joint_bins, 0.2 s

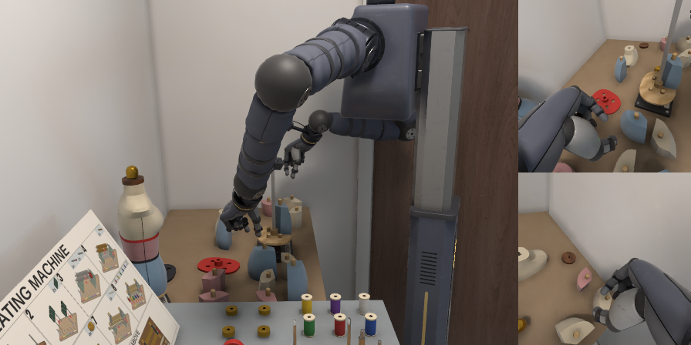R joints -11 27 -31 127 -17 -85 83, 378 -193 177, 12 17 -98, 77 -64 -2, 11, tips 15 28 124, 15 65 125, 6 44 74, -10 40 66, -22 39 59. L joints 26 86 -85 118 162 0 -76, 294 282 173, -15 -38 -91, -93 36 0, 14, tips 15 -27 124, 15 -67 125, 6 -43 74, -10 -40 66, -21 -39 60. Torso joints 835. Base. Camera -230 1330 680, 41 -86 -29, -91 -42 -3

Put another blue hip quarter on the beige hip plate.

127 130 129 127 130 130 129 29 128 128 128 128 128 128 128 128 128 128 128 128 128 128 128 93 127 162 130 122 133 138 35 128 128 128 128 128 128 128 128 128 128 128 128 128 128 128 128 128 128 128
